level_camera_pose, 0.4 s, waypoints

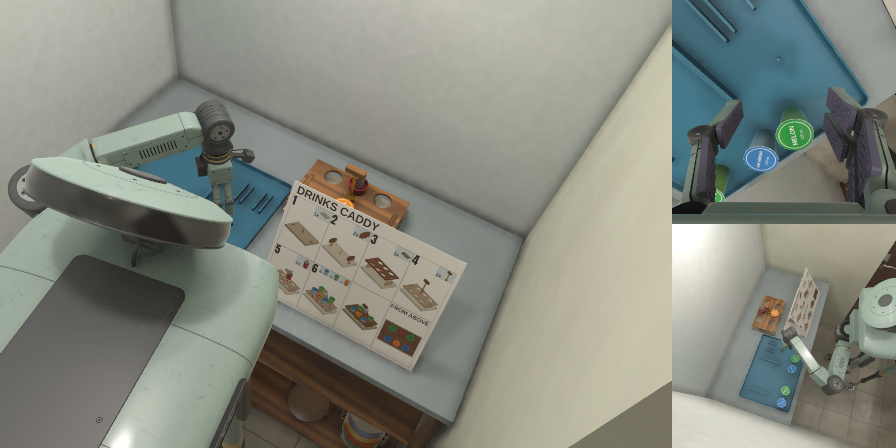R -147 1076 890, 0 100 1, 34 1 -94, 79. Base. Camera 1219, 10 79 61, 99 -13 0
R463769473500600501534501406079 B500500500

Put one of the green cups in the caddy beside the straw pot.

R447776463500600500521500402079
